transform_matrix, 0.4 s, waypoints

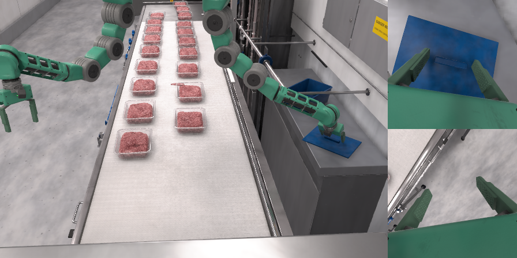R 601 -405 1303, 18 9 -98, 94 -32 14, 104. L -70 840 980, -53 29 -80, 48 88 0, 98. Base. Camera 1580 470 2000, -82 -18 -54, -21 98 0
right matrix: 0.303 0.935 0.181 0.601 0.942 -0.324 0.093 -0.405 0.146 0.142 -0.979 1.303; gripper: 0.104
left matrix: -0.698 0.481 -0.530 -0.070 0.383 0.877 0.291 0.840 0.605 0.000 -0.796 0.980; gripper: 0.098
base: 0.000 0.000 0.000

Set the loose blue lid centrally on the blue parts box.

right matrix: 0.304 0.935 0.182 0.601 0.942 -0.324 0.093 -0.405 0.146 0.143 -0.979 1.303
left matrix: -0.699 0.482 -0.528 -0.073 0.383 0.876 0.293 0.842 0.604 0.003 -0.797 0.972; gripper: 0.058
